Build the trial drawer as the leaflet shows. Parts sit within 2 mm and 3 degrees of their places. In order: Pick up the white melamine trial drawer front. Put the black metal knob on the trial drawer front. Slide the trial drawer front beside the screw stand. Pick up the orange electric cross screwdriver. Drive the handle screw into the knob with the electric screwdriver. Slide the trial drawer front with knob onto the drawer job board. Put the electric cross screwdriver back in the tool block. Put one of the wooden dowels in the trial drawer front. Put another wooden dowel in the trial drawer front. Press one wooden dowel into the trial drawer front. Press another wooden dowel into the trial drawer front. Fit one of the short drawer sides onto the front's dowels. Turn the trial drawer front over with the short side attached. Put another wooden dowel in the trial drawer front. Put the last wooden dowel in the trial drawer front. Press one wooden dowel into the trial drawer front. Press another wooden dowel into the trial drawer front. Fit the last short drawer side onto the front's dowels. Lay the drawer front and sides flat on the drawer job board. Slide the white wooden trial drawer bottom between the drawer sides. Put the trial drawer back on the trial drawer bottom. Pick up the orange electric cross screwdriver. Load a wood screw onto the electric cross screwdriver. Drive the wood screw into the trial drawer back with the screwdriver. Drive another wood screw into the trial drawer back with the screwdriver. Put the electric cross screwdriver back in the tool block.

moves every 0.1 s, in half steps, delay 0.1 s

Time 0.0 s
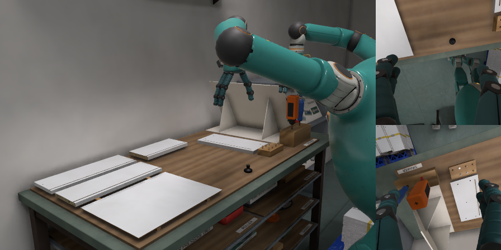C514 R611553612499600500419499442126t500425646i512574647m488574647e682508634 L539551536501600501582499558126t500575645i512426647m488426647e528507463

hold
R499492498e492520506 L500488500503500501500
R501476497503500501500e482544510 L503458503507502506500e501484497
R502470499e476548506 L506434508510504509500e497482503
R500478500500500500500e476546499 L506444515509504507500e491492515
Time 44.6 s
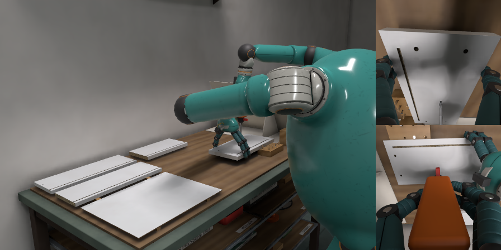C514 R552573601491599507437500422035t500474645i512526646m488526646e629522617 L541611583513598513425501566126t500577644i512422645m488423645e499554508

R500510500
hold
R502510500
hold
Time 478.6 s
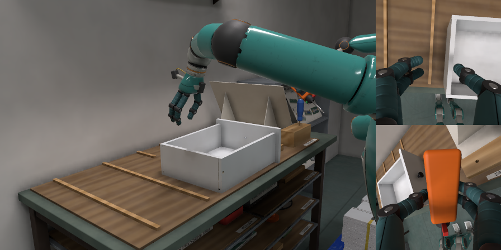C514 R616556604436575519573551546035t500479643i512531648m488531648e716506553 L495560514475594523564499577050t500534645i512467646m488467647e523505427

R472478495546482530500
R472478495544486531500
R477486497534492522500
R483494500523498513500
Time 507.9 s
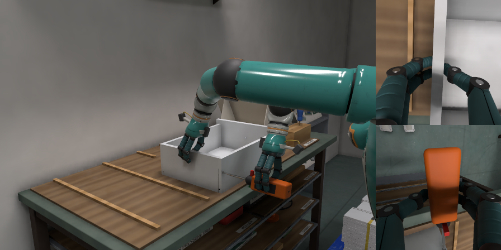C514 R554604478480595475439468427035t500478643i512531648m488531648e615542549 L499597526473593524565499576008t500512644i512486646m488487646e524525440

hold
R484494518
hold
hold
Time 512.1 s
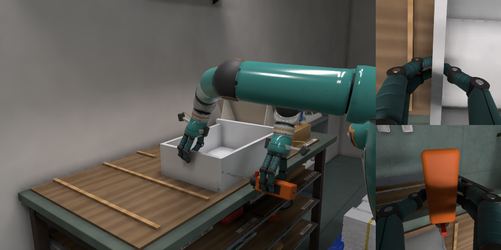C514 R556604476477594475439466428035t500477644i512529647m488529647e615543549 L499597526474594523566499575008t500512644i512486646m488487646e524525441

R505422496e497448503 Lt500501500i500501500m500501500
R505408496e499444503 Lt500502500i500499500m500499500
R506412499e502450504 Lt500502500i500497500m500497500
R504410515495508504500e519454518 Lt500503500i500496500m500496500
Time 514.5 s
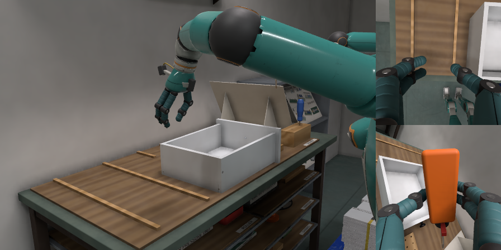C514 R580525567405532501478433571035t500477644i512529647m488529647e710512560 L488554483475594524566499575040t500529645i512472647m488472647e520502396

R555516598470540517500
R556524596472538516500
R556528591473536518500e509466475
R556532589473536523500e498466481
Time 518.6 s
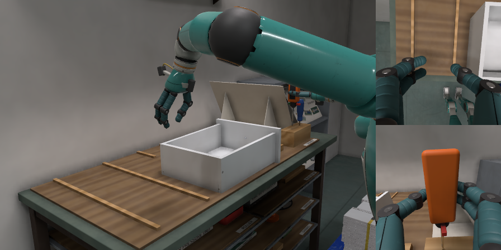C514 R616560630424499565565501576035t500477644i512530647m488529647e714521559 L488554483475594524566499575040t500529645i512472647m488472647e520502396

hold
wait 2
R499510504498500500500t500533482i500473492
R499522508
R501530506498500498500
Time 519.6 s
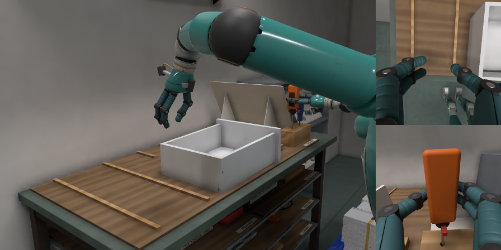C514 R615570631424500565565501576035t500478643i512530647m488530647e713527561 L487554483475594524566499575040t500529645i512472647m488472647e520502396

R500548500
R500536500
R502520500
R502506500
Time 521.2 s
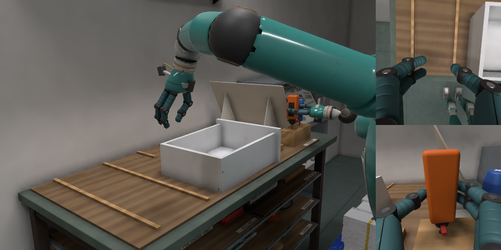C514 R615580631424500565565501576044t500473644i512534648m488534648e712536562 L488554483475594524566499575040t500529645i512472647m488472647e520502396

Rt500492501
Rt500496501
Rt500498501
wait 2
R520500482
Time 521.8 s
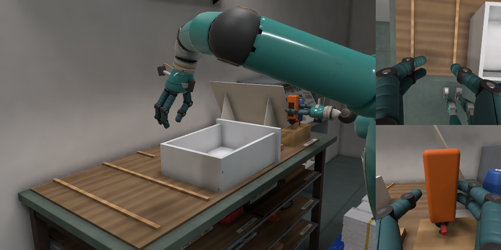C514 R615580631424500565565501576056t500463645i512536647m488536647e712536562 L488554483475594524566499575040t500529645i512472647m488472647e520502396

R543498465
R552496458
R548494456
R546488453
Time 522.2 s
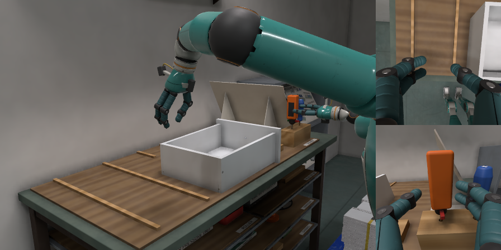C514 R623580625424500565565501576056t500463645i512536647m488536647e716529560 L488554483475594524566499575040t500529645i512472647m488472647e520502396

R544478451
R543466445
R544458441
R542454441500500502500
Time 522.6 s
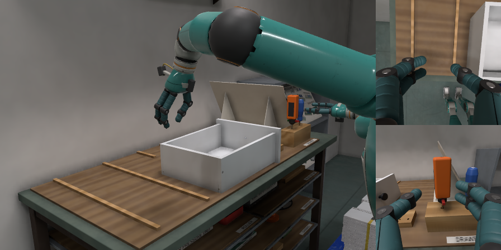C514 R633575613424501565565501576056t500463645i512536647m488536647e717515556 L488554483475594524566499575040t500529645i512472647m488472647e520502396

R537458446
R522474469
R507490491
hold
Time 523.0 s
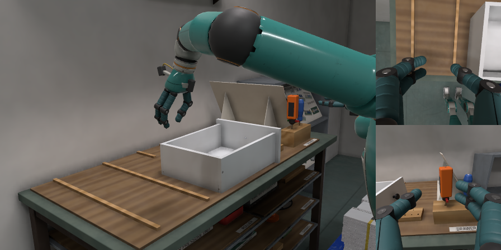C514 R640567603424500565565502576056t500463645i512536647m488536647e714500550 L487554483475594524566499575040t500529645i512472647m488472647e520502396

hold
hold
hold
Lt500496501i500501501m500501501
Lt500482503i500500505m500500505
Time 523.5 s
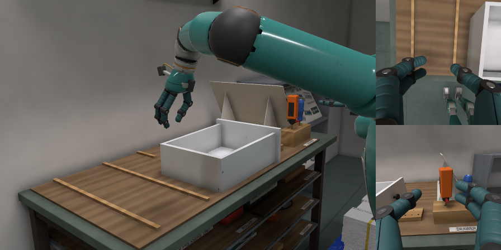C514 R640567603424500565565502576056t500463645i512536647m488536647e714499550 L488554483475594524566499575040t500529645i512472647m488472647e520502396

Lt500460500i500512507m500512507
Lt500444490i500517507m500518507
Lt500446482i500518504m500518504
hold
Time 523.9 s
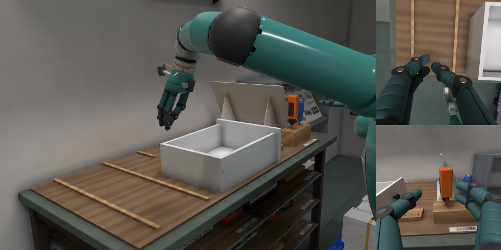C514 R640567603424500565565502576056t500463645i512536647m488536647e714499550 L488554483475594524566499575000t500487645i512480655m488480655e520502396

hold
Lt500482487i500511499
Lt500485489m500512499
Rt500504501i500498501m500499501 Lt500486489i500512499m500512499
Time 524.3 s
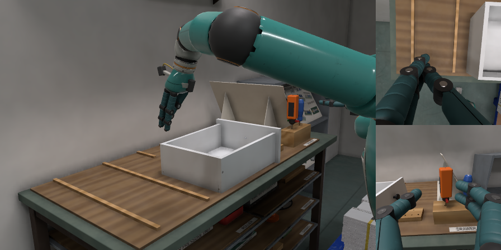C514 R640567603424500565565502576056t500463645i512536647m488536647e714499550 L488554483475594524566499575000t500479643i512477657m488477657e520502396

Rt500519504i500492505m500495504 Lt500484488i500510499
Rt500542502i500488508m500483508 Lt500483487i500512498m500509499
Rt500560492i500476508m500477508 Lt500481485i500511499m500506499
Rt500561481i500478504m500477505 Lt500482485i500510499
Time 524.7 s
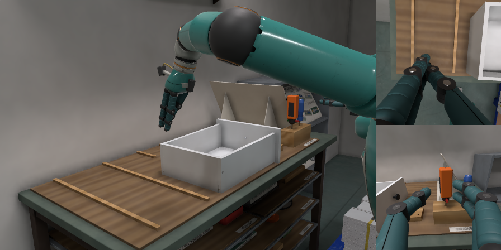C514 R640567603424500565565502576025t500488650i512530653m488530653e714499550 L488554483475594524566499575000t500480644i512478658m488477658e520502396

Lt500482485i500507499m500508499
Rm500489499 Lt500482484i500510499m500510499
Rt500517489i500489499m500488498 Lt500482484i500512499m500511499
Rt500514491m500488498 Lt500482484m500509499
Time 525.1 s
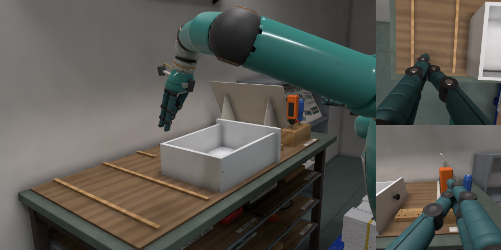C514 R640567603424500565565502576000t500522643i512523657m488523658e714499550 L488554483475594524566499575000t500480643i512477658m488477658e520502396

R495496493506492499500t500514490i500488499m500488499 L509510521t500482484m500507499
R484488480514476498500t500513490i500488499 L525526558t500480481i500510499
R475484471520466499500t500514489m500488499 L536538585t500481482
R473482470524462499500t500515488i500490499m500492499 L539540594t500484485i500510499m500508499
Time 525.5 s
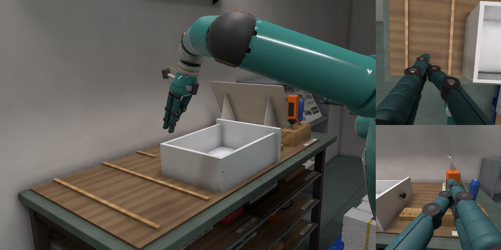C514 R638565599417496556556495583000t500519644i512523658m488523658e714499550 L491558491475594523566499575000t500480642i512477658m488477658e519503402

R475482471524462499500t500517486i500489499m500491499 L539540592t500483484i500510499m500509499
R475482471524464499500m500492499 L537538589t500485485e513512586
R475482471526464501500t500518485 L537538589t500482482
R475482473528464502500t500517485 L537538589t500485485
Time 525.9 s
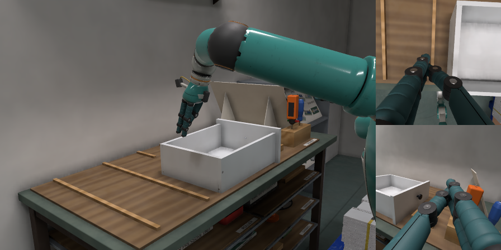C514 R632561592405489530531478592000t500519644i512522658m488522658e714501551 L499567511475594523566499575000t500481642i512478658m488478658e521506421

R475484475528464502500 L539542590t500484484m500507499
R475482475528466504500t500517485i500490499m500493499 L539540590i500508499
R475484473528466505500t500522481i500491499 L531544572t500484483
R475484473527466507500t500518484 L518548547t500484484
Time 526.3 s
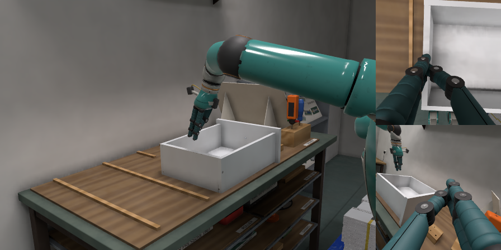C514 R626557585401483500507458590000t500518644i512522658m488522658e715506553 L508576531475594523566499575000t500482641i512478658m488479657e527513441

R471486476529468510500t500520482m500494499 L509552523t500483484
R466488480530470514500t500520481 L503552506t500483484
R462496485528472518500i500492499m500495500 L500548498
R457502489528474520500t500517484 L497544494
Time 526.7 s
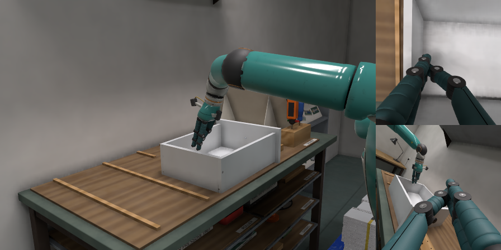C514 R620554580406478473492439579000t500518643i512521658m488522658e717516556 L510587535475594523566499575000t500482641i512479658m488479657e530520448

R452508494532476518500t500518483e472588529 L491532489e494512497
R448510499534478516500t500517483i500492499 L482514482
R447512501537480511500i500493499m500496500 L477502475
R450514500540480505500t500517483m500497500 L477502473
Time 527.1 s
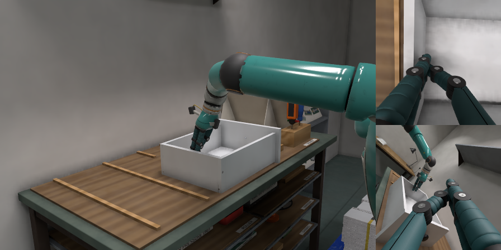C514 R609556578416475451488420559000t500518642i512522658m488522658e711536563 L507592532475594523566499575000t500482641i512479658m488480657e528522446

R454510500540482501500t500517483m500496500 L473500470m500506499
R456510500539482497500t500518482m500495499 L471500470m500508499
R458510501539482493500 L474500468m500509499
R459508503540484489500t500518482 L473500470m500510499
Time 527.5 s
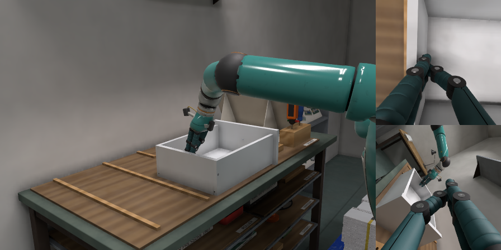C514 R599559578425493434482406531000t500517642i512521657m488521658e699543567 L502593527475594524566499575000t500483641i512479658m488481657e525522441

R462506501540484487500 L480482479m500511498
R460506499540484487500t500516484 L493450493t500483484m500513498
R462506499540486485500 L499432492501502494500t500482483m500510498
R464508499538488483500 L497432473500504486500t500482484m500506499
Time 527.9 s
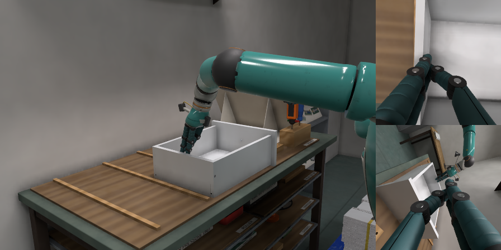C514 R591561578434521428471404499000t500516642i512520657m488520657e686541571 L500586524475594524566499575000t500484642i512480657m488482657e524519437

R464506499539490481500 L491444444501504476500t500482483m500505499
R462506499539490481500m500498500 L484458419505504464500t500481482m500505499
R464504497541490481500 L484476407509506457500t500480481
R464506497541492479500 L493486412516506454500t500480482
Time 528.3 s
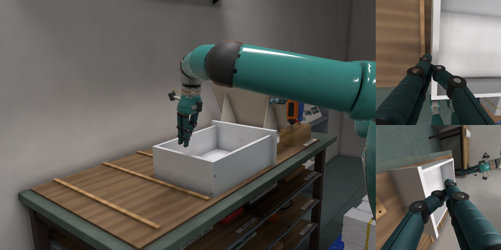C514 R583563578445550433460414469000t500515641i512519657m488519657e676535572 L498575510496596527566482573000t500484641i512481657m488481657e519515425

R466504498539494481500t500520482 L509492427522506452500t500480481
R468506498539492481500t500517484 L528498441528506451500
R476504499530494486500t500519483 L536504452532506454500t500483483
R488500498515498494500 L536506458534502456500t500482482e497540425
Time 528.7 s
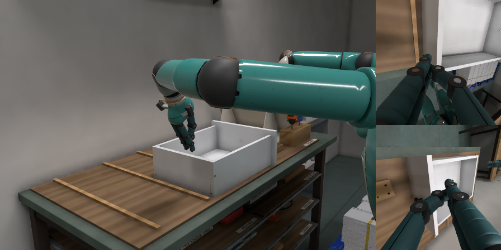C514 R576565578458575449451434443000t500516641i512519657m488520658e667528572 L502573495531585543557447563000t500483641i512480657m488481657e515522404

L528506469525500465500t500483484
L514502488512500483500t500482483
Lt500480481
Rt500519482 Lt500482483
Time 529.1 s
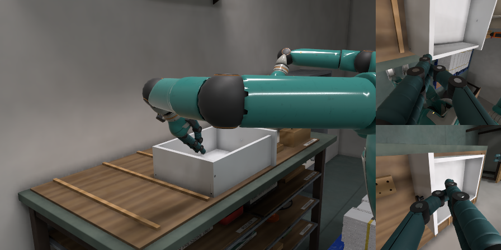C514 R575565578459577452450437441000t500517641i512519657m488521658e665527572 L507573491546570555545428553000t500484641i512481657m488481657e515528392

Lt500482484
Rt500517484
R500500500t500518483 Lt500480481
R500502500t500516485 Lt500482483
Lt500482483
R500502498 Lt500483484
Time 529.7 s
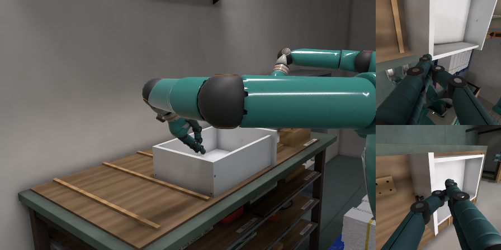C514 R575565578459577452450437441000t500517641i512520657m488521658e665527572 L507573491546570555545428553000t500483641i512481657m488481657e515528392

Lt500482483
Lt500480481
Lt500482483 B501500500
Lt500482484 B507500500
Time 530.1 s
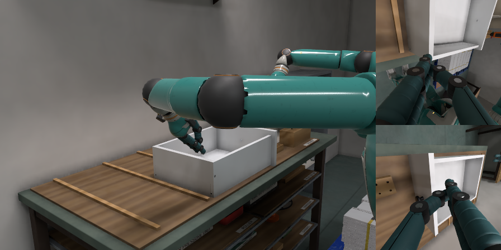C514 R575566578459577452450437441000t500517641i512520657m488521658e666527572 L507573491546570555545428553000t500484641i512481657m488481657e515528392

Rt500518483 Lt500481483 B519500499
R496502503t500517485 B533501499
Rt500516485 B545501498
Rt500516485 Lt500483484 B553501498
